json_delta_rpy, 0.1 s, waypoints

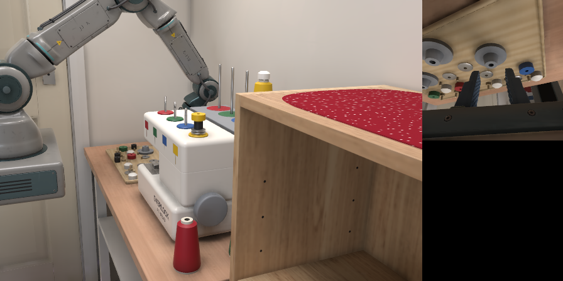R 492 108 769, -50 16 -85, -32 -95 0, 35. Camera 114 -1116 1160, 38 88 -27, 92 -39 2

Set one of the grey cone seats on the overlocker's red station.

{"arm": {"position": {"x": -10.6, "y": 5.0, "z": 0.1}, "rotation": {"roll": 0.0, "pitch": 0.0, "yaw": -2.5}}}
